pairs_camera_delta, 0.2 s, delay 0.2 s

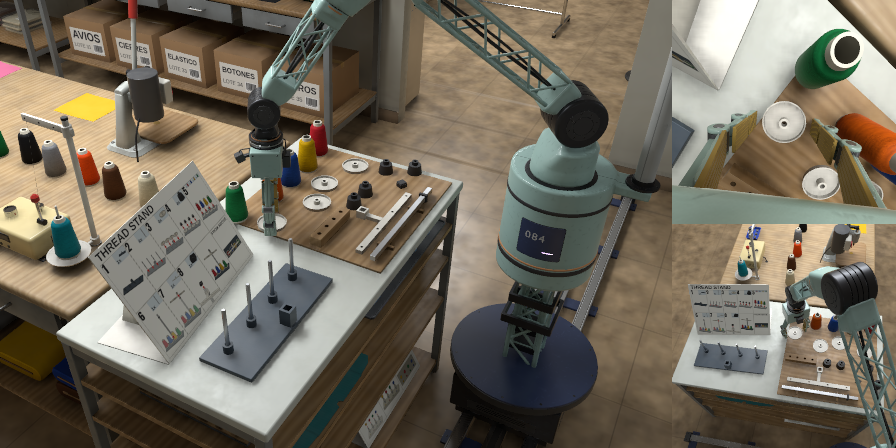R -182 -20 1954, 0 81 58, -2 -58 81, 106. Camera 1155, 0 -81 -58

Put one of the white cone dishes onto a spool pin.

position x=-1 y=+0 z=+0 rotation rx=+0.0 ry=-0.1 rz=+0.1 grip=-40
